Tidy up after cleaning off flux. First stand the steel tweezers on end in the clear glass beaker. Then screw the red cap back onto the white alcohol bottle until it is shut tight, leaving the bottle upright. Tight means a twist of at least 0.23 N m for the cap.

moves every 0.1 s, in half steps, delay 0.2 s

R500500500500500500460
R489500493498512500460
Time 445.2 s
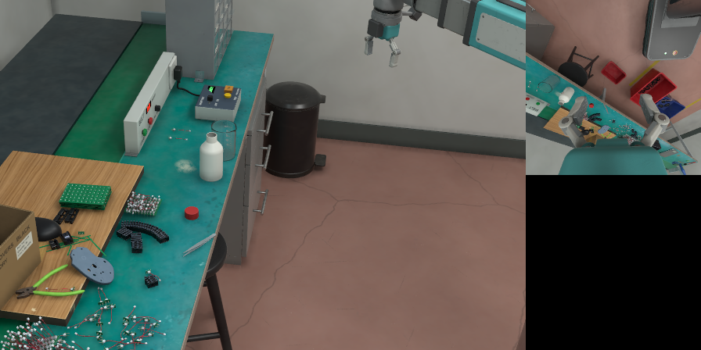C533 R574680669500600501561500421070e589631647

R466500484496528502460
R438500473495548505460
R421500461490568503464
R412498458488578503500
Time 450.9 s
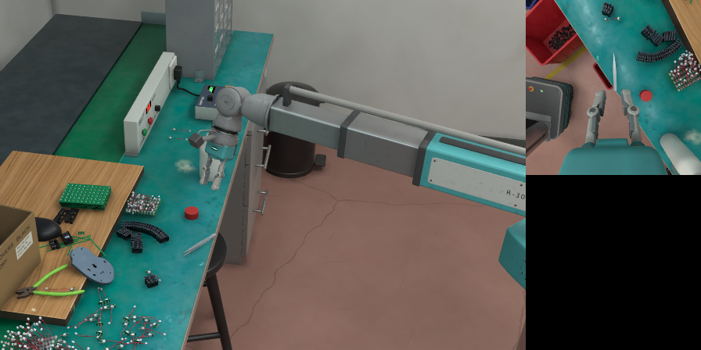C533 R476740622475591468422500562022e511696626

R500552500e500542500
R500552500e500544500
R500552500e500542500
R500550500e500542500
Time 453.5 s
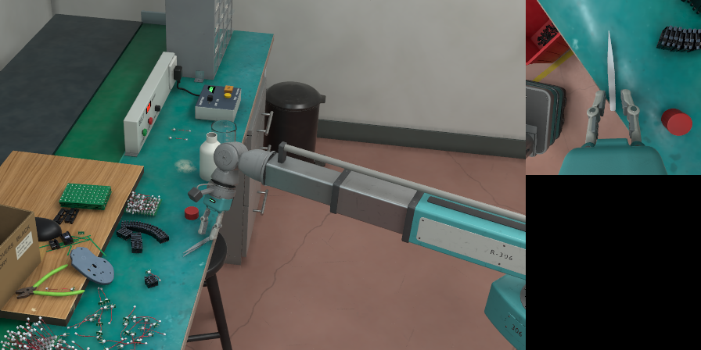C533 R475777622474591467422500562022e511731626

hold
hold
R500502500500500498490
R500502500500500498490
R500502500502500498490
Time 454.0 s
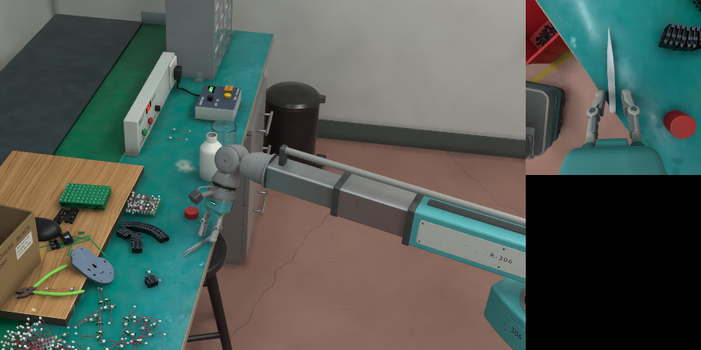C533 R476777622473590467422499562022e511733626

R500502500502500496480
R498502502500502498500
R496502500
hold
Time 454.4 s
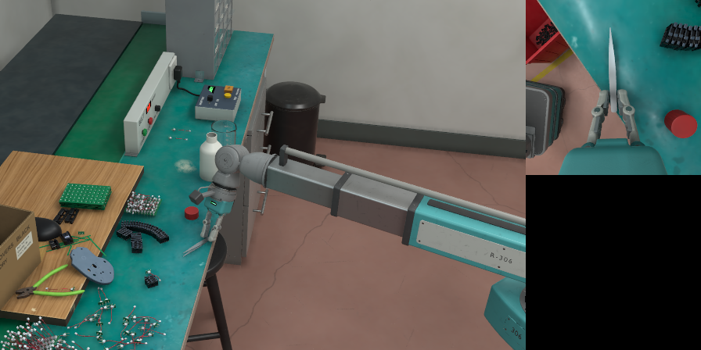C533 R476777622474591467422500562009e511733626

hold
R498500500
R498492500e498490500
R498478500e498478500
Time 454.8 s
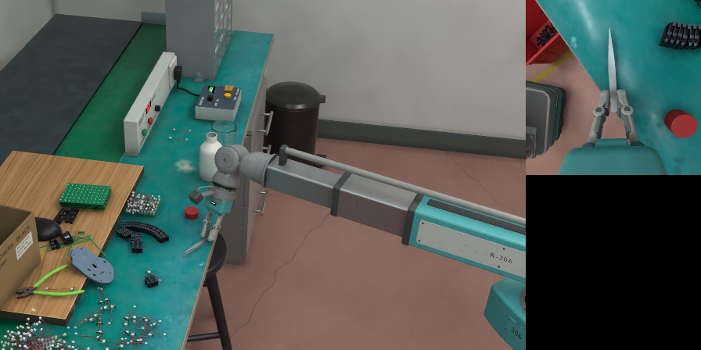C533 R476777622473591467422500563009e511733626

R498464500e498466500
R500456500e500460502
R500448500e502456504
R500442500e502456504
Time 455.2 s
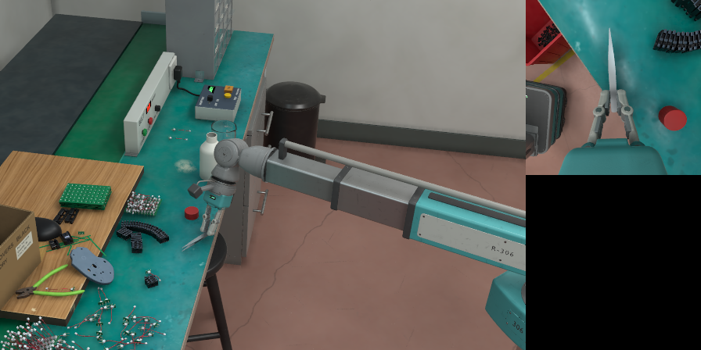C533 R475772622474591467422500563009e511729626

R500442500e502456504
R500446500e500456500
R500446500e500458500
R500446500e500456500
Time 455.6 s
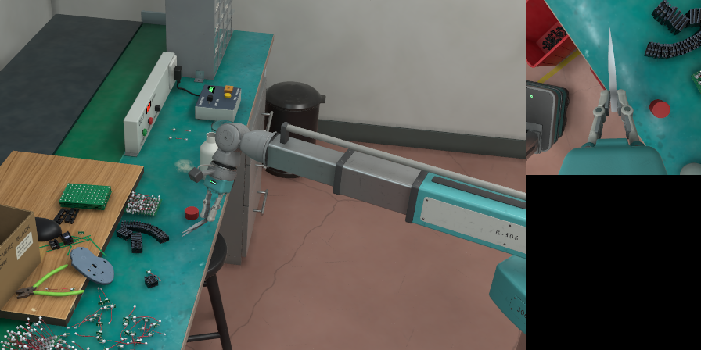C533 R476761622473590466422500563009e511719626

R500448500e500458500
R500446500e500458500
R500448500e500458500
R500446500e500456500
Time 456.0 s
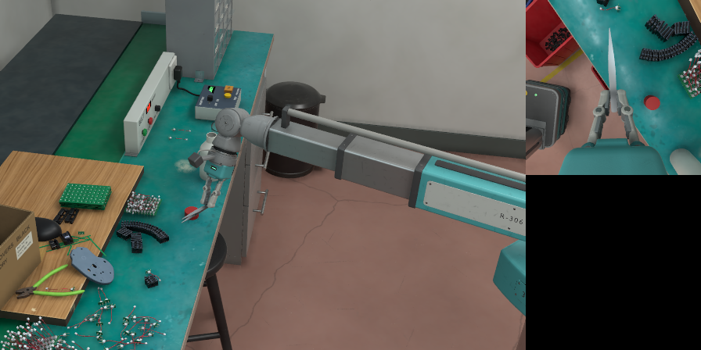C533 R475752622473590466422500563009e511709626

R500446500e500458500
R500446500e500458500
R500446500e500456500
R500446500e500456500
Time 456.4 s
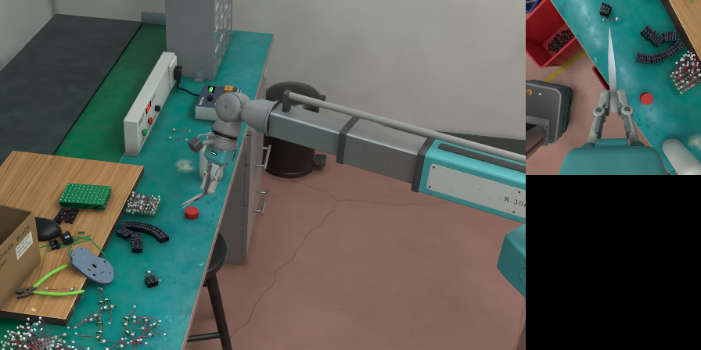C533 R475742622473590466422500563009e511699626

R500452500e498456498
R500462500e498460496
R500476498e498476496
hold
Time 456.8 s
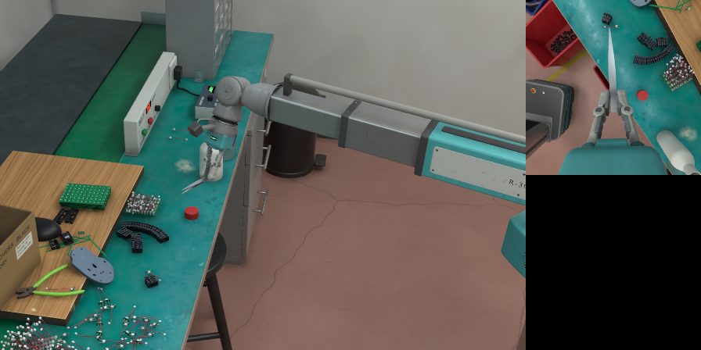C533 R475732622473590467422500563009e511689626

hold
hold
hold
R503502524509490505500
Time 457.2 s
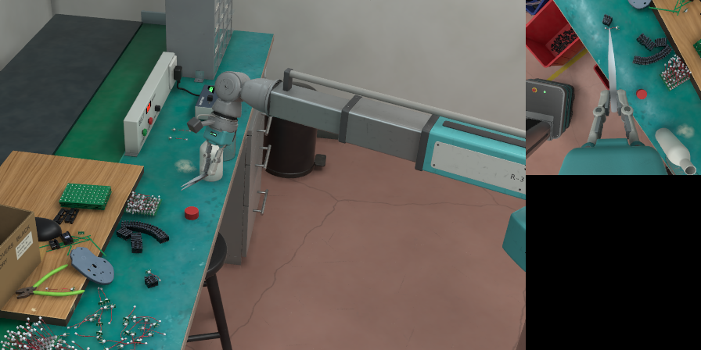C533 R475730622474591467422500563009e511686626

R502504552520480512500
R504506580530472517500
R504506598539464520500
R505504608543460519500
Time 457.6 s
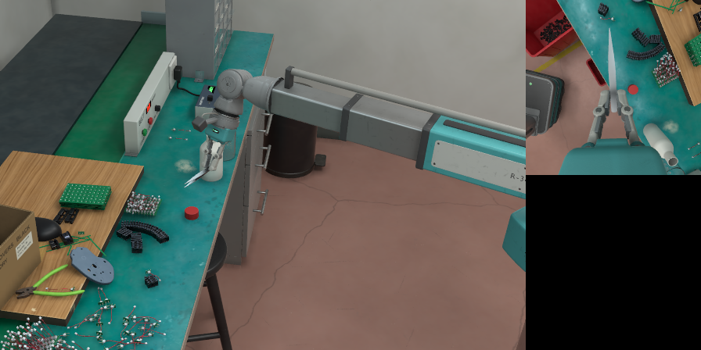C533 R476731630471592473416490554009e512686629

R503500612546460517500
R503498610546460515500
R507496612548460510500
R507492612549460508500
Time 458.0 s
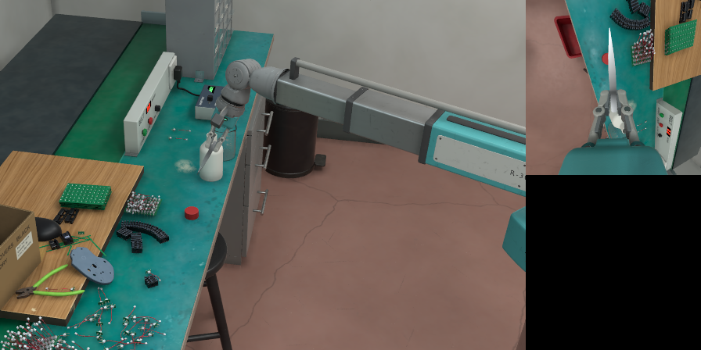C533 R477731653464593494408466520009e515686640

R505488610549462506500
R503486608549462504500
R503484608549462502500
R503480608550464500500
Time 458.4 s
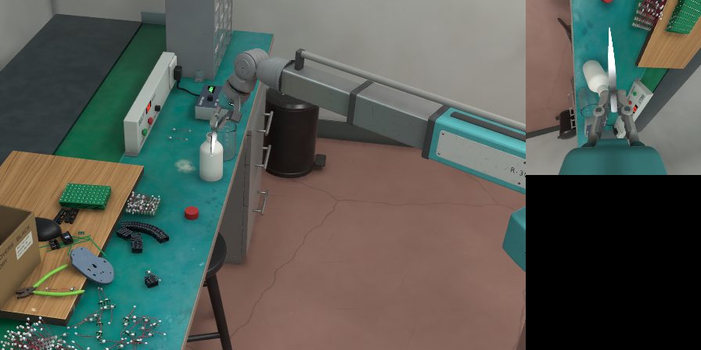C533 R478729678458589516410461478009e519686653

R503476608552464498500
R505474608552466496500
R504472604550470494500
R504476584541476493500
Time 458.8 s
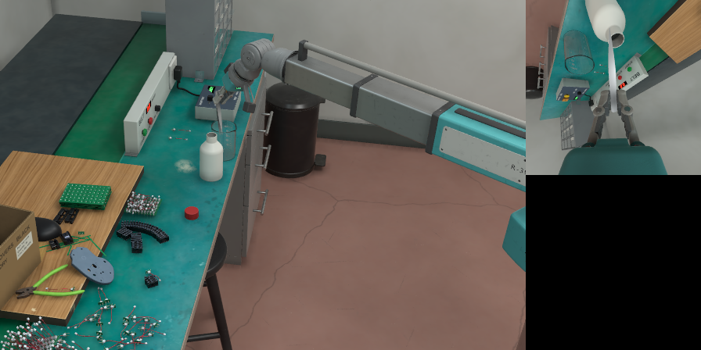C533 R479725702452580535421478442009e522686666

R501482556530482494500
R501490528516492496500
R503498510
hold
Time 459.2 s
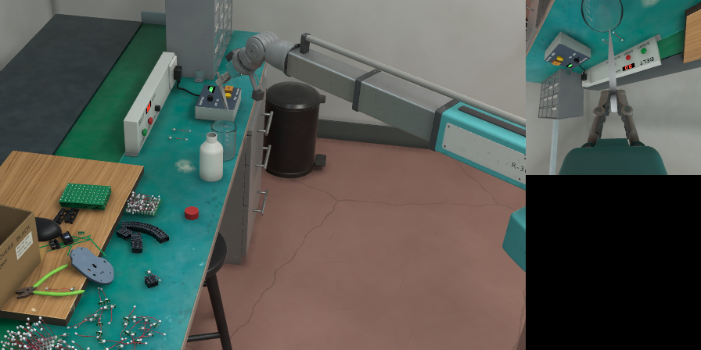C533 R480720718448571547432499427009e524686677

hold
hold
R500506500e500508500
R500518500e500520500
R500532500e500532500
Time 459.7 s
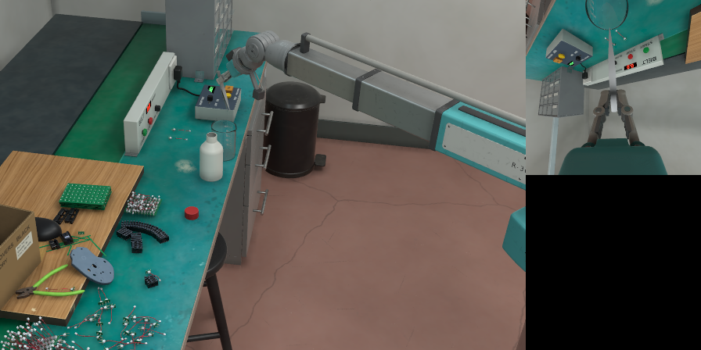C533 R480720719449571548432500427009e524686677

R500544500e498540500
R500554500e496544502
R500556500e496544502
R500554500e496544502
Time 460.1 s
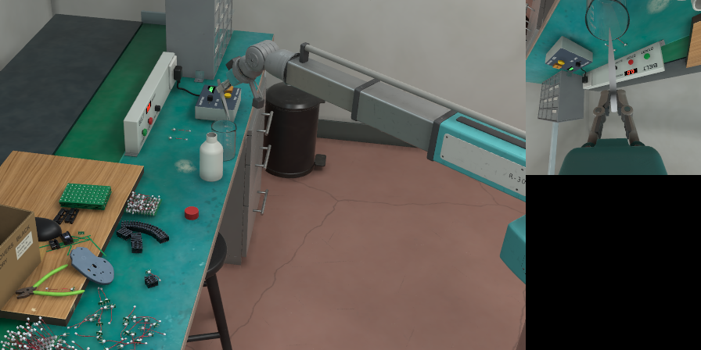C533 R480728719449571548432500427009e524692677

R500552500e498544500
R500550500e500542500
R500552500e500544500
R500550498e500542500
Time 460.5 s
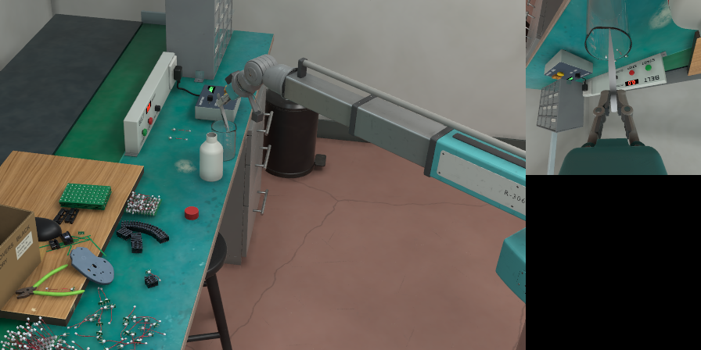C533 R480739719450572547432500427009e523702678

R500550500e500544500
R500550500e498542500
R500552500e498544500
R500546500e500544498
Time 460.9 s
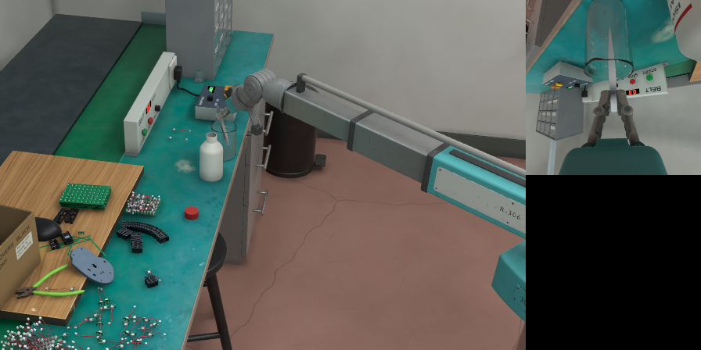C533 R480748719450572547432500427009e523712678

R500536500e503542496
R500520500e504524498
hold
hold
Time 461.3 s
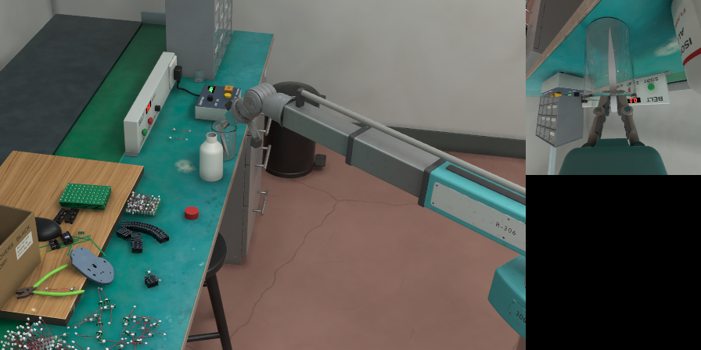C533 R480757719448571548432500427009e524722677

R500500498500500500510
hold
hold
hold
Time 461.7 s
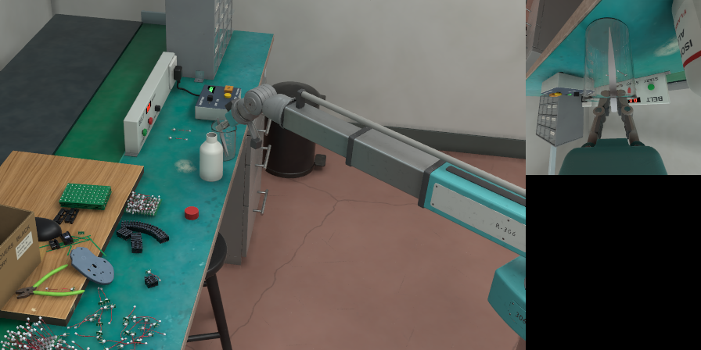C533 R480757718448571548432500427010e524722677

hold
hold
R500496500
R500486500e500486502
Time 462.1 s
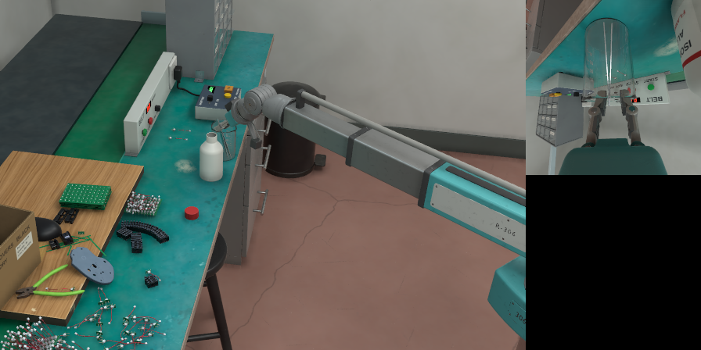C533 R480757718448571548432500427019e524722677

R500470500e500470502
R500456500e500460500
R500446500e504456498
R500444500e504456498
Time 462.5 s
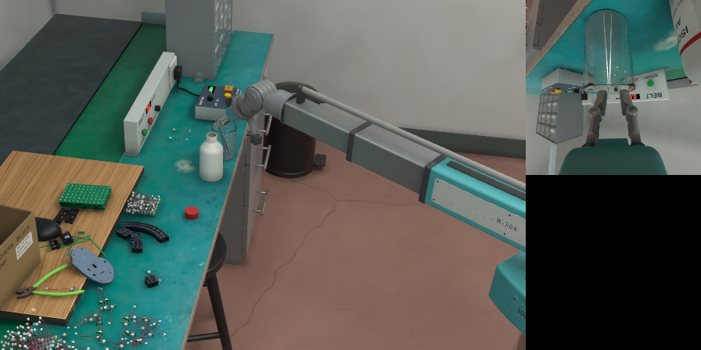C533 R480753718448571548432500427019e524719677

R500448500e502456500
R500448500e500458500
R500448500e500458500
R500450500e500458500
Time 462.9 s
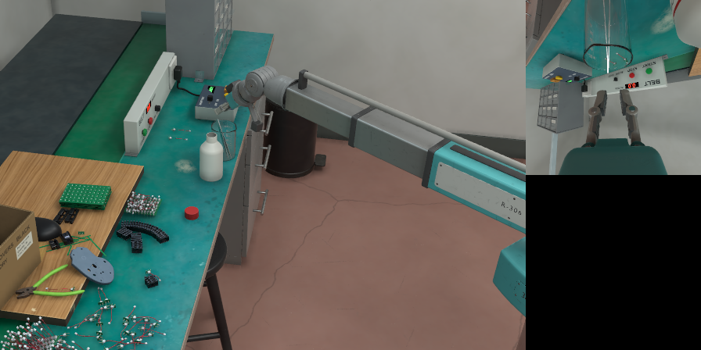C533 R480742719447569549432500427019e524709677

R500454500e498456502
R500464500e497460504
R500480500e497476504
hold
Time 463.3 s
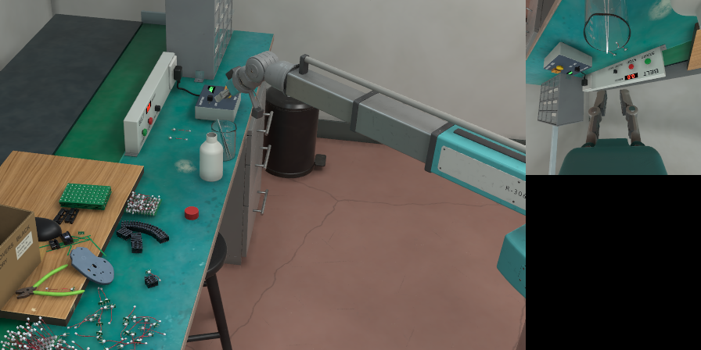C533 R480732718448570549432500427019e524699677

hold
R496506480503490490533
R491514457505478477500
R484522431508464465500
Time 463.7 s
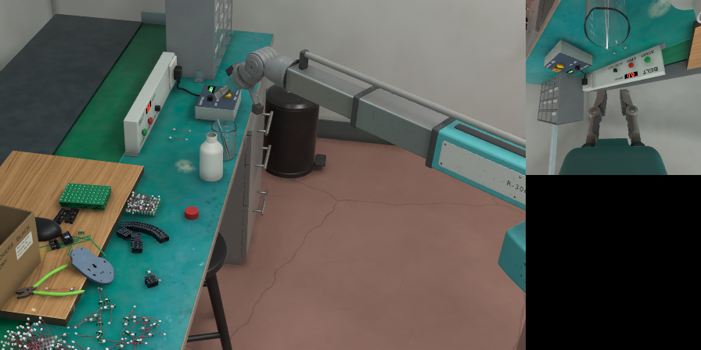C533 R480731718449571548432501426019e524696677

R484528415509454455500
R481528406508448453500
R476526404507444455500
R479524406503444457500
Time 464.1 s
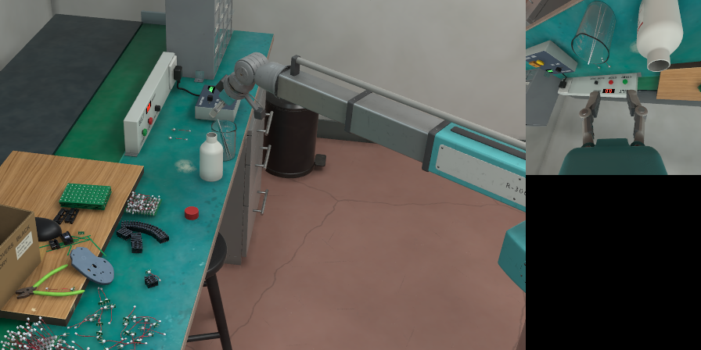C533 R477736702458582539460522411042e518696668

R483522405501442458500
R480520404499438460500
R479516406496438464500
R480514404494436464500
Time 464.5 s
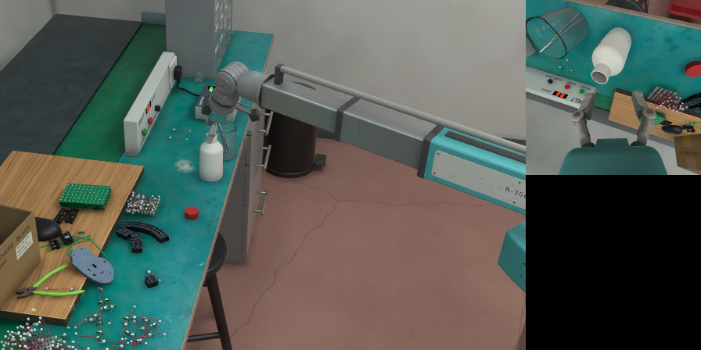C533 R472741681472592526510530405052e508696655

R480510404492434467500
R480508404488434469500
R481506406485436474500
R485504423485448480500
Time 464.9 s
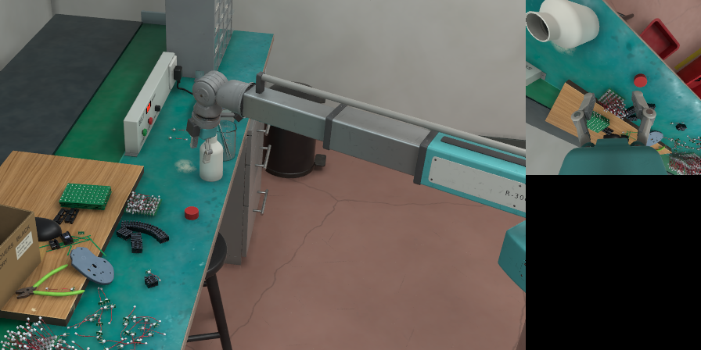C533 R468744660488599511560516422052e497696643

R488502447488462487500
R495500474493480493500
R497500492498494498500
hold
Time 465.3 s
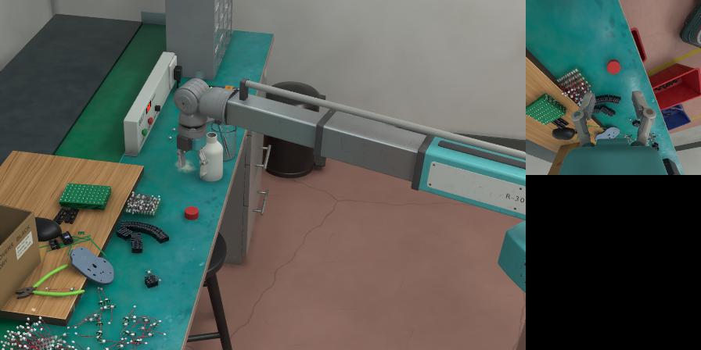C533 R464745645500600500585500447052e488696633

hold
R500500500
R502506500e500508500
R500520500e500520500
R500534500e500534500
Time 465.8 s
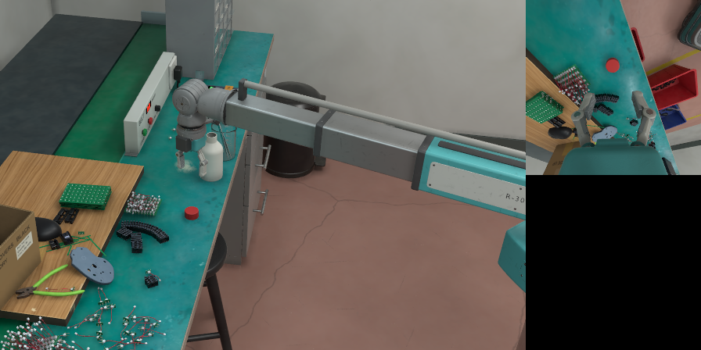C533 R464745645500600500585500448052e487696633

R500546500e500540500
R500556500e500544500
R500556500e500544500
R500556500e500544500
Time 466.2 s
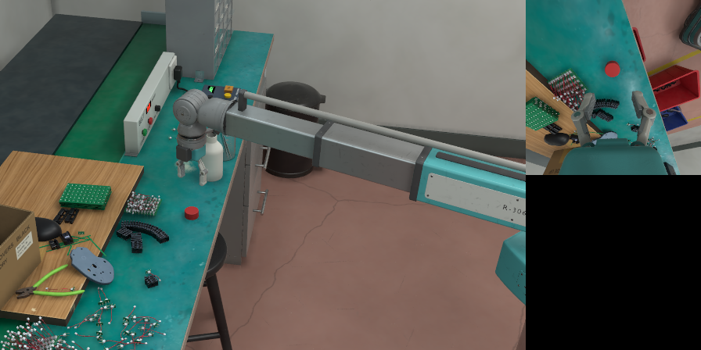C533 R464753645500600500585500447052e487703633

R500556500e500544500
R500556500e500544500
R500554500e500542500
R500556500e500544500
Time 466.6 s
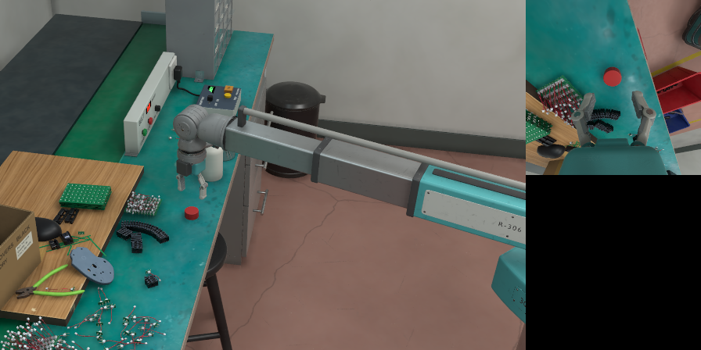C533 R464763645500600500585500447052e487713633

R500556500e500544500
R500550500e500544500
R500538500e500540500
R500520500e500520500
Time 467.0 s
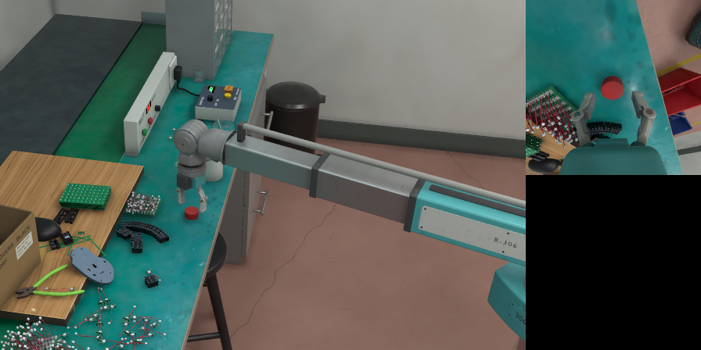C533 R464773645500600500585500447052e487723633

hold
hold
hold
hold
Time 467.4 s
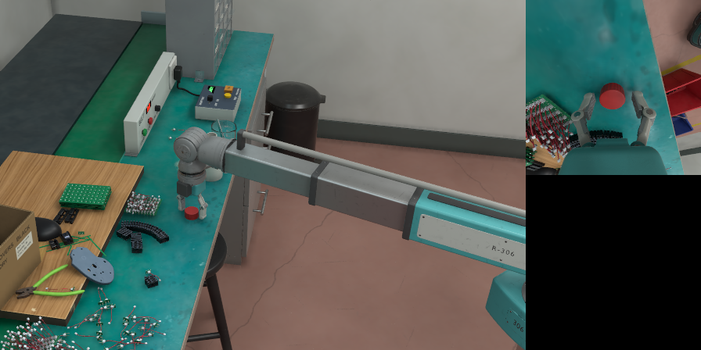C533 R464777645500600500585500447052e487728633

R500500500500500500460
R500500500500500500460
R500500500500500500460
R500500500500500500460
R500500500500500500463
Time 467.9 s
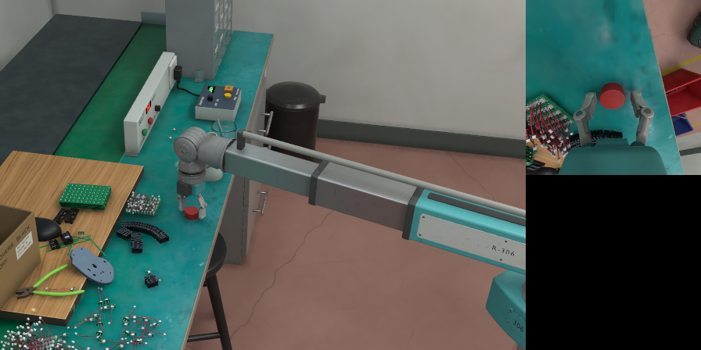C533 R464777645500600500585500447045e487728633

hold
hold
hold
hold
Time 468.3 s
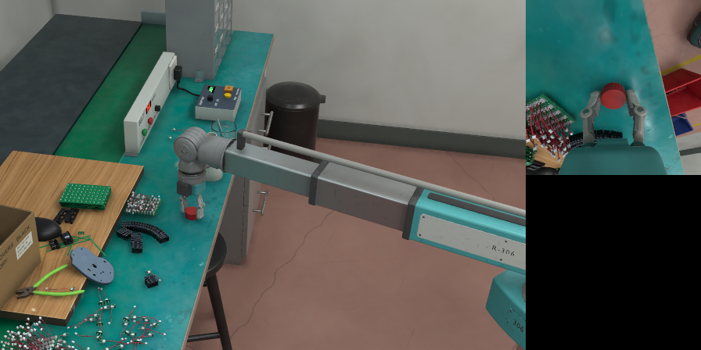C533 R464777645500600500585500447035e487728633

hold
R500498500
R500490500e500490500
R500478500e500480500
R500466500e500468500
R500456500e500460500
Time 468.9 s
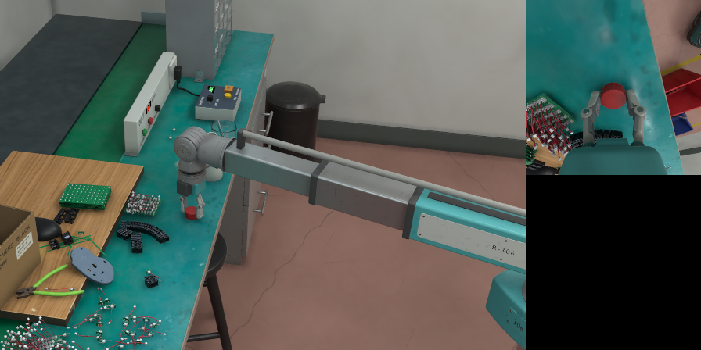C533 R464776645500600500585500447035e487727633

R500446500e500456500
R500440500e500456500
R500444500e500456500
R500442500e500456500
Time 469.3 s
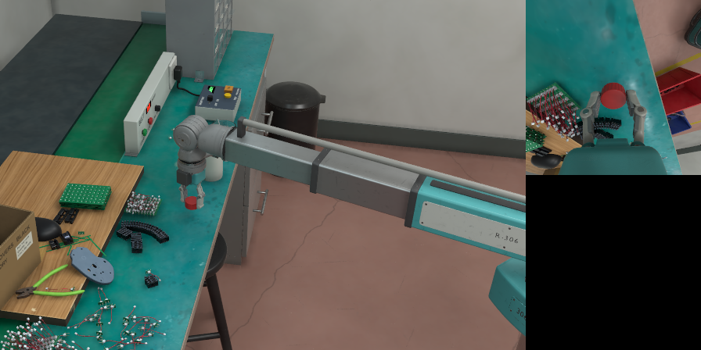C533 R464767645500600500585500447036e487719633

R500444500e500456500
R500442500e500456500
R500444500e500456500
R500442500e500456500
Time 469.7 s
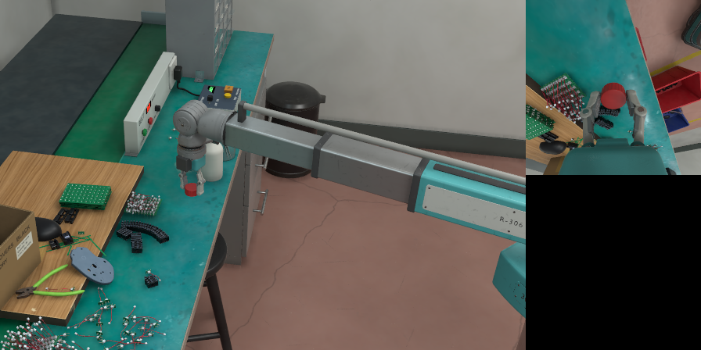C533 R464757645500600500585500447036e487709633

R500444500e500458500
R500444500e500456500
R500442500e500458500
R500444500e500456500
